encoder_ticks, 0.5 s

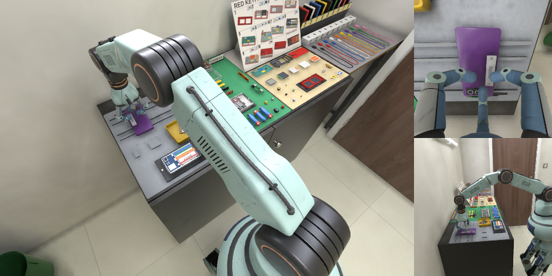R joints -9 53 59 -1 64 -49, 636 104 38, -2 0 -100, 52 86 -1, 26, tips 0 -21 133, 19 11 133, -18 10 133. Torso joints 304. Camera 30 169 643, 47 -33 -82, -57 -82 0
1944,2648,2716,2037,2776,1486,26,0,-21,133,19,11,133,-18,10,133,304

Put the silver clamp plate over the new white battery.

1941,2673,2666,2038,2792,1484,26,0,-21,133,19,11,133,-18,10,133,304
